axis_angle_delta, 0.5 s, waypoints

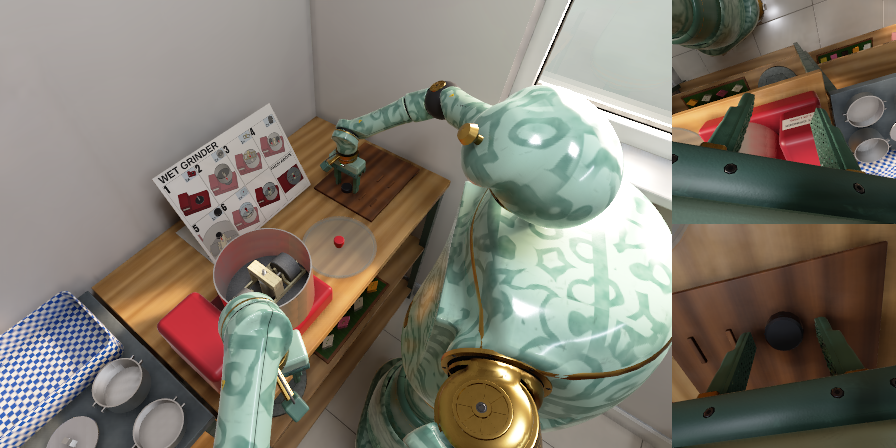R 440 -475 37, -2 0 -100, 95 -31 -2, 60. L 325 241 311, 0 1 -100, 75 66 1, 58. Base. Camera 165 386 968, 21 -58 -78, -94 -34 0

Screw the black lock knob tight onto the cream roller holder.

right position: 0.0 0.0 -1.2; rotation: -0.41 -0.91 0.01 0.4
left position: 0.0 0.0 0.0
base: 0.0 0.0 0.0
